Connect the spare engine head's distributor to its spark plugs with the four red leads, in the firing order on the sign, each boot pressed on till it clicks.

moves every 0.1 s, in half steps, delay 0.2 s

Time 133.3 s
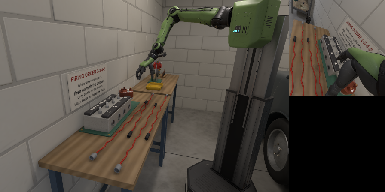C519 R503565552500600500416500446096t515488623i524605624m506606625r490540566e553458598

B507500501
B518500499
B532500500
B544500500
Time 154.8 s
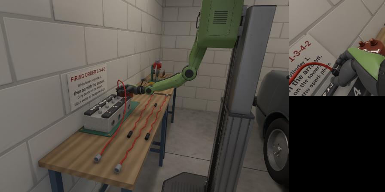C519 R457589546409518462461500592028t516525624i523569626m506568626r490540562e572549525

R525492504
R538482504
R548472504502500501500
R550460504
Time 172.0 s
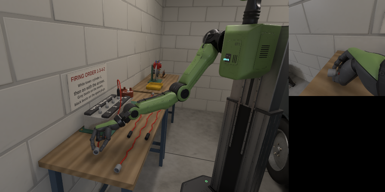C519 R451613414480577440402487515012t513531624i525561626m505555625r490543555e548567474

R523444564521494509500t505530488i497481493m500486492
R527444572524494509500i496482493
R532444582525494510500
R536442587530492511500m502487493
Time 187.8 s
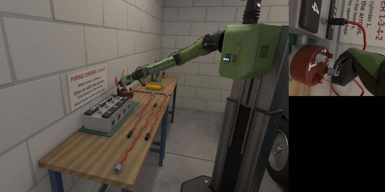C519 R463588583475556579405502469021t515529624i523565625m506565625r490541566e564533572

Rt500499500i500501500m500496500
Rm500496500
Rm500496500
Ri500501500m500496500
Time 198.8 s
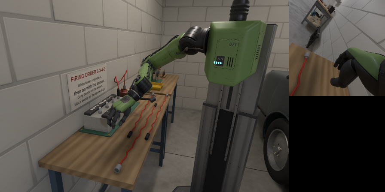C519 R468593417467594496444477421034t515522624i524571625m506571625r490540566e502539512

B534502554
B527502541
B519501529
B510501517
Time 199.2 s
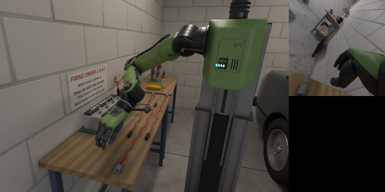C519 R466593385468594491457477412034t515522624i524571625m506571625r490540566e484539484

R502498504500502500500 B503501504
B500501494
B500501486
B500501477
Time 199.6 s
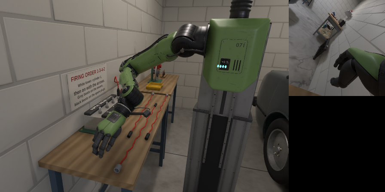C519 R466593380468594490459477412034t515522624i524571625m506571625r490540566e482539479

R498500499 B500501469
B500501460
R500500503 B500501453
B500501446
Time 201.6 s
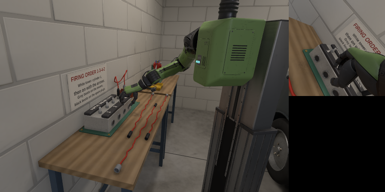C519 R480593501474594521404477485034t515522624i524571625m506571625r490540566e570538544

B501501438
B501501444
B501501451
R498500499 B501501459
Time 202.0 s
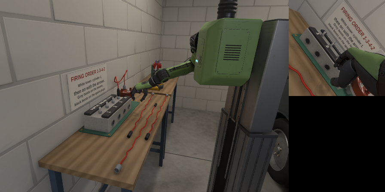C519 R493593517478594525403477501034t515522624i524571625m506571625r490540566e587538545

B501501467
B501501475
R500500497 B501502483
B500502491
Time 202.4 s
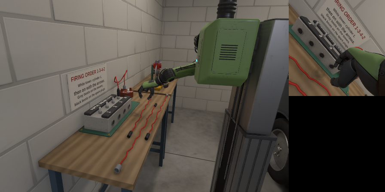C519 R504593528481594527403477512034t515522624i524571625m506571625r490540566e603538543

hold
hold
hold
hold
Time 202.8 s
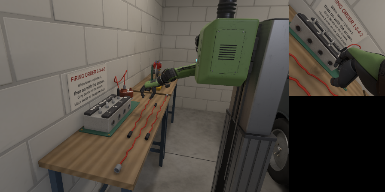C519 R506593529481594527404477514034t515522624i524571625m506571625r490540566e606539543

hold
hold
R504510518502504497500 B500500500
R509522537505510494500
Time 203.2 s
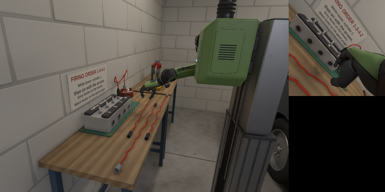C519 R506593529481594527404477514034t515522624i524571625m506571625r490540566e605539543

R518532558506516489500
R527536569506518487500
R535538578507518485500
R540536582510516485500
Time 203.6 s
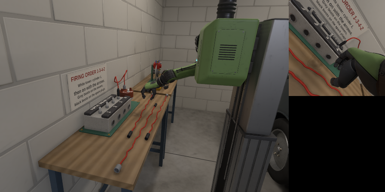C519 R510599540491594532404483522034t515522624i524571625m506571625r490540566e605536544

R543530585510516485500
R543526585508516486500
R540524588507514488500
R539522589506512489500
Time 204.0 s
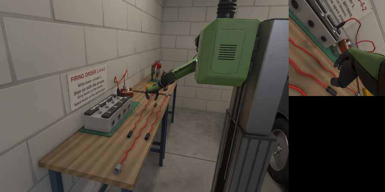C519 R517605555503593537405490531034t515522624i524571625m506571625r490540566e603529548

R532520582502506491500
R527520569495502493500
R518520545488498496500
R511518521486496499500
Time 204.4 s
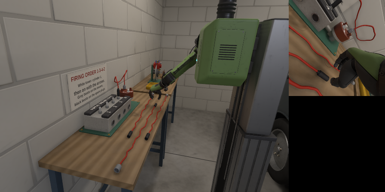C519 R526610575512592538407496537034t515522624i524571625m506571625r490540566e595514555

R506514505486496499500
R504510498488496499500
hold
hold
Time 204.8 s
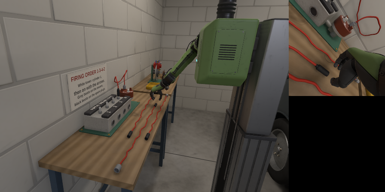C519 R527613577512595530406501535034t515522624i524571625m506571625r490540566e590508556

R501500498500500500500
hold
Rt500503500i500497500m500498500
R499502494500500503500t500506499
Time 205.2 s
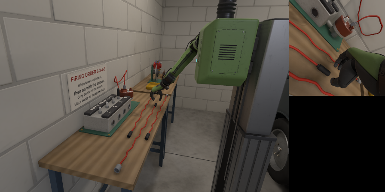C519 R527613577512595529406502534034t515522624i524571625m506571625r490540566e590508556

R497504488499500507500t500502500
R495510481497498510500t500507499i500497499m500497499r500500499
R492516478493496512500t501516496i499492498m500492497r500500497
R490522480490494513500t500502500i500498500m500499500r500501500
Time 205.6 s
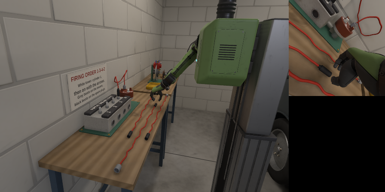C519 R527615574508596528406498534027t515526624i524568625m506568625r490540566e595514555

R490524484489492514500t500494501i500503501m500502501r500500501
R493524489490492513500
R498524493493492512500
R499522494495494509500t500498501i500501500
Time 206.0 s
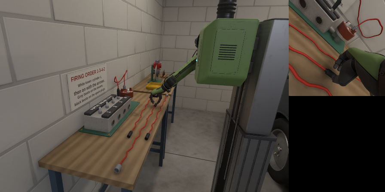C519 R525619571498598521405492530025t515527624i524568625m506567625r490540566e603524550

R499520494497496508500
R498516496499498504500
R500512497500500503500
hold
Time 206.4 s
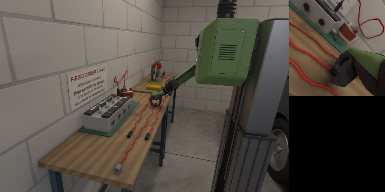C519 R524623569492598519404487527028t514525624i524568625m506568625r490540566e606531546

R500510503
Rt503499500
R500510503t504500500
Rt503504500i500496500m500497500
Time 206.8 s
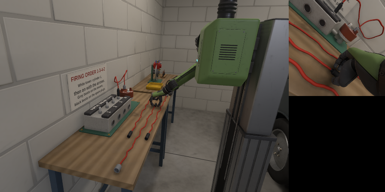C519 R524623569492598519405487527027t513526624i524568625m506568625r490540566e607532546

Rt503503501m500496501
Ri500495500
Rt503504500i500495500m500496500
Rt503505500i500495500m500494500
Ri500495500
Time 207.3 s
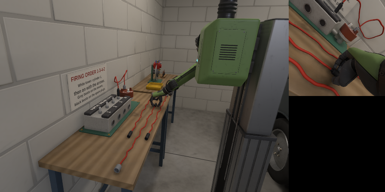C519 R525623569492598519405487527023t512527624i524565625m506565626r490540566e607532546

Rt503506500i500495500m500495500
Rt503506500i500501500m500494500
Rt503503500i500499500m500499500
Rt504513496i499495498m500496497r500500499
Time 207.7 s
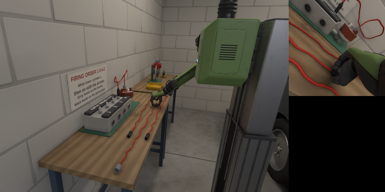C519 R525623569492598519405487527017t512527625i524559626m506559626r490540566e607531546

Rt505524492i498489496m500491494r500500497
Rt506531488i498486494m499487493
Rt505528490r500500497
Rr500500497
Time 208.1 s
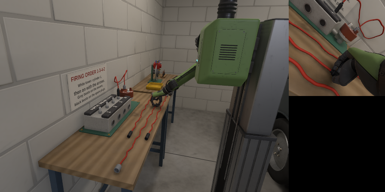C519 R525623569492598519405487527013t512530624i523558625m506557625r490540565e607532546

hold
Ri497489496r500500497
hold
R498506503r500501497
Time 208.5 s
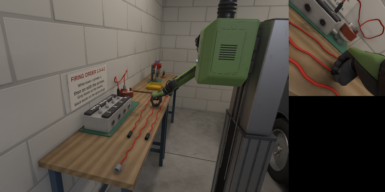C519 R524623569492598519405487527008t512533623i524556624m505556624r490540560e607532546

R496498502502502497500
R492488501507506495500
R484474500509512495500t505521492i498490496m500490495r500501498
R479460494509516495500t504516495i499492497m500492497
R471448488507522501500r500501499
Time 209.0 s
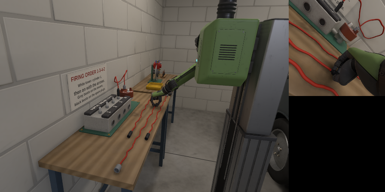C519 R524623569494598521405488528008t512533623i523556625m505556624r490541558e606531546

R462444483502528507500r500502499
R456446478495528516500m500492496
R453452476488526521500
R453460476485522526500
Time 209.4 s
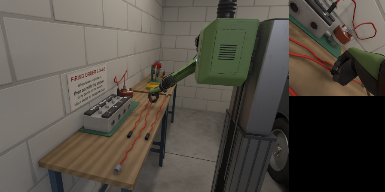C519 R518613567497597526410486542009t513532624i524556625m505556625r490542556e603528549

R454466474482518526500
R454470474479516527500
R454472474478514528500
R454474474478512528500
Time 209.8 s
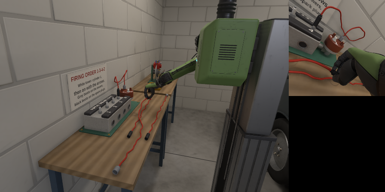C519 R508604562484597517422477558009t513532624i524556625m506556625r490544555e601529549

R454474471478510528500
R454474468475508529500
R456472465475508529500
R457470461473506527500
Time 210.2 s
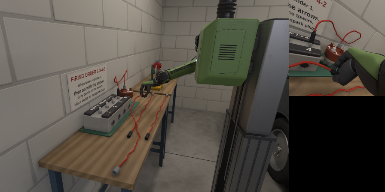C519 R497598555464593502434473570009t513532624i524556625m506556625r490544555e601536546

R456468455473506527500
R457466448473504527500
R457464441473502527500
R458460434473502527500
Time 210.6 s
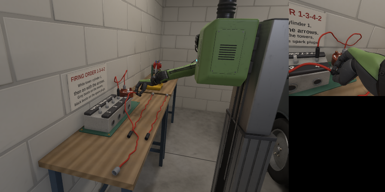C519 R489592547449585489441475577009t513532624i524556625m506556625r490544555e600541544

R456458433473502527500
R455458437475502529500
R455462447473502527500
R454468464473504527500
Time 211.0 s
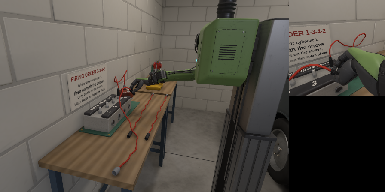C519 R480584534433570475447479582009t513532624i524556625m506556625r490544555e598552536

R452472477472506526500
R450478489472506526500
R448482495472506526500
R449490500471506523500
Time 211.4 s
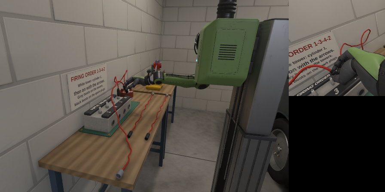C519 R470576525421550466453486587009t513532624i524556625m506556625r490544555e593564526

R448498502473506522500
R451512504475506519500
R453524504479504517500t503518494
R465532503487502510500t504520493i498491497m500491496
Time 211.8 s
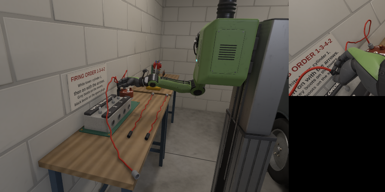C519 R459573525412529461459496591009t512532624i524556625m506556625r490544555e584572518

R476534501493502505500t505523492i497490496m500490495
R489522501t506525490i497489495m499488494
hold
Rt507527489i498488495m499486493
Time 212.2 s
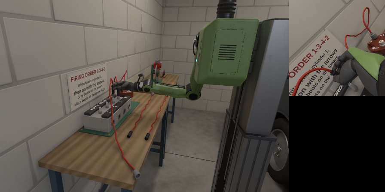C519 R451579525410517461460503592009t511532624i523555625m507557625r490544555e576577510

Rt507523492i498489496m500487494
Rt506518494i499492497m500489495
hold
hold
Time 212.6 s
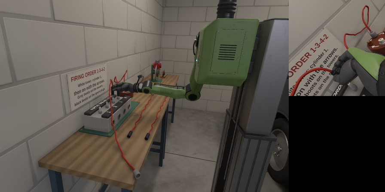C519 R451579525410517461461503592008t511533623i523555624m507557625r490544555e576577510

Rt506519494
R501500498498500499500
R502504497492502501500
R504506495486502502500
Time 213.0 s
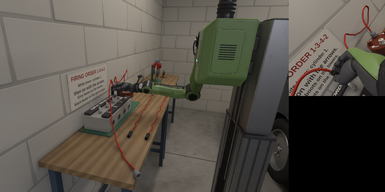C519 R451579525410517461461503592008t511532624i524555625m507557625r490544555e576577510

R504510495489502501500
R502512497t507520494
R501514498
R500514500t508523492i498491497m498487494
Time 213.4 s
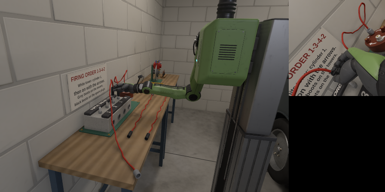C519 R451580525409514461461509592008t511532624i524554624m507557625r490544555e577577509

R502516501500500500500t508526490i497490496m498486493
R502514501t508529488i497488495m498485492
R501510498i497487494
R501506498500500500500
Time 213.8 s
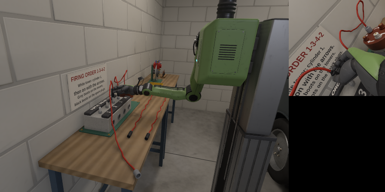C519 R451584525409514460461509592010t512531624i524556625m507557625r490544555e577578508

hold
hold
R499498502502500501500
R496498505503498502500
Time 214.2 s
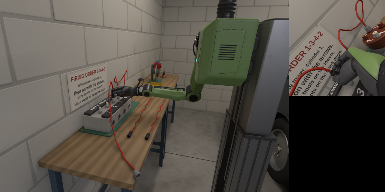C519 R452585525409514460461509592011t512531624i525556625m507558626r490544555e577578507

R496500505
hold
R500500500500500500500
hold
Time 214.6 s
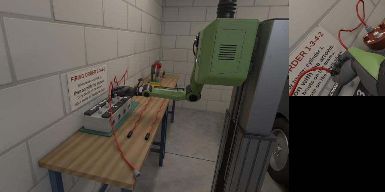C519 R451585525409513460460507592012t512531624i525556625m507558626r490544555e576578508

hold
R500500500t509530488
R500502500
R500508500
